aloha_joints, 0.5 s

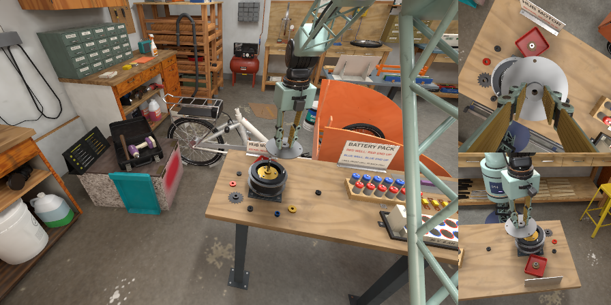R joints -20 35 90 -1 54 -10, 805 281 250, 2 -1 -100, 52 -86 1, 36. Torso joints 148. Base. Camera 61 241 732, 74 29 -60, 36 -93 0
[-0.353, 0.611, 1.574, -0.016, 0.945, -0.181, 0.21, 0.148, 0.000, 0.000, 0.000]

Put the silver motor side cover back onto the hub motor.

[-0.419, 0.600, 1.645, -0.001, 0.898, -0.125, 0.00, 0.148, 0.000, 0.000, 0.000]
